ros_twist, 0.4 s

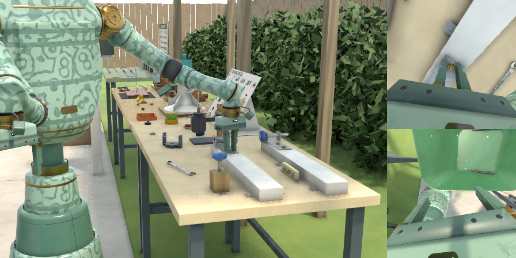R 430 -339 155, 0 0 -100, 0 -100 0, 110. L 430 483 57, 0 1 -100, -21 -98 -1, 22. Base. Camera 1473 -839 511, -66 72 -22, 73 68 0

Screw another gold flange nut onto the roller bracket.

right_twist: {linear: {x: 0.000, y: 0.000, z: 0.000}, angular: {x: 0.00, y: 0.00, z: 0.00}}
right_gripper: {position: 0.110}
left_twist: {linear: {x: -0.001, y: 0.000, z: 0.001}, angular: {x: 0.00, y: -0.01, z: 0.27}}
left_gripper: {position: 0.028}
cmd_vel: {linear: {x: 0.000, y: 0.000}, angular: {z: 0.000}}
